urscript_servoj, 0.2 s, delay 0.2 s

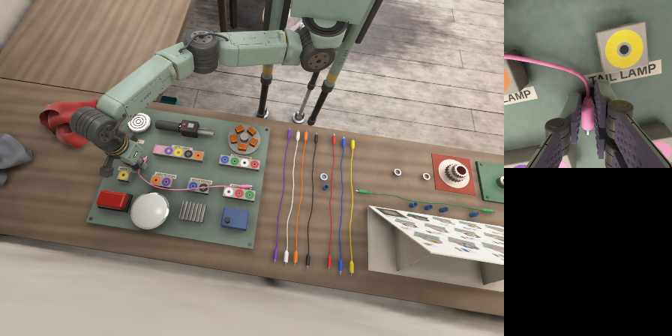R joints 77 96 -81 54 -90 103 -8, 647 -507 33, -3 0 -100, -25 -97 0, 11. Torso joints 567. Base. Camera 893 -151 772, -35 -1 -94, -12 99 4
servoj([1.3382, 1.6833, -1.4200, 0.9345, -1.5783, 1.7918, -0.1438])
rq_move(231)
set_torso([0.567])
set_base([0.000, 0.000, 0.0000])

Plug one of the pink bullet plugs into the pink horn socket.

servoj([1.3405, 1.7087, -1.4050, 0.9153, -1.5627, 1.8129, -0.1643])
rq_move(237)
set_base([0.000, 0.000, 0.0001])
